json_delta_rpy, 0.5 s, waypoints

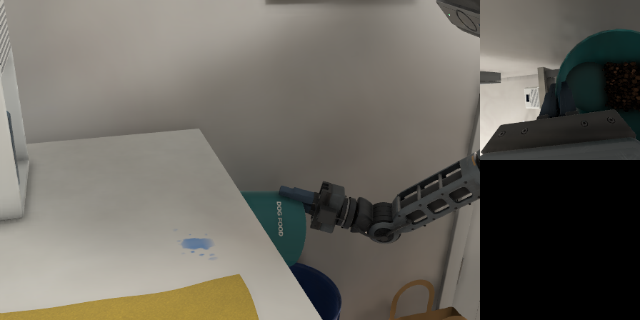R 845 -238 661, 92 33 21, 20 7 -98, 9. Camera 438 744 1219, 42 -81 -41, -88 -47 2

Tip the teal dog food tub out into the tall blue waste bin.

{"arm": {"position": {"x": -24.3, "y": -26.3, "z": -7.1}, "rotation": {"roll": 9.6, "pitch": -8.9, "yaw": -0.9}, "grip": 0.00}}
